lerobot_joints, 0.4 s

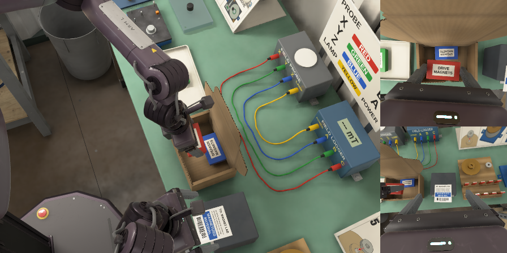R joints 54 59 -81 124 -45 -53 120, 467 -157 202, 59 8 -80, 13 -99 0, 110. L joints 58 28 -85 89 -63 -44 139, 508 78 105, 34 1 -94, 2 -100 0, 84. Torso joints 931. Base. Camera 385 -351 1142, 11 40 -91, 97 -24 1
{"right_j1.pos": 53.7, "right_j2.pos": 59.2, "right_j3.pos": -80.7, "right_j4.pos": 124.4, "right_j5.pos": -45.3, "right_j6.pos": -53.3, "right_j7.pos": 120.1, "right_grip.pos": 100, "left_j1.pos": 58.1, "left_j2.pos": 28.4, "left_j3.pos": -84.9, "left_j4.pos": 89.3, "left_j5.pos": -63.5, "left_j6.pos": -44.1, "left_j7.pos": 139.4, "left_grip.pos": 76, "t1.pos": 930.6, "forward.pos": 0.0, "left.pos": 0.0, "turn_left.pos": 0.0}

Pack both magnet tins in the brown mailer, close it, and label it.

{"right_j1.pos": 53.7, "right_j2.pos": 59.2, "right_j3.pos": -80.7, "right_j4.pos": 124.5, "right_j5.pos": -45.3, "right_j6.pos": -53.3, "right_j7.pos": 120.1, "right_grip.pos": 100, "left_j1.pos": 57.3, "left_j2.pos": 24.1, "left_j3.pos": -83.3, "left_j4.pos": 86.4, "left_j5.pos": -67.7, "left_j6.pos": -46.8, "left_j7.pos": 147.1, "left_grip.pos": 68, "t1.pos": 930.2, "forward.pos": -0.1, "left.pos": -0.1, "turn_left.pos": 0.0}
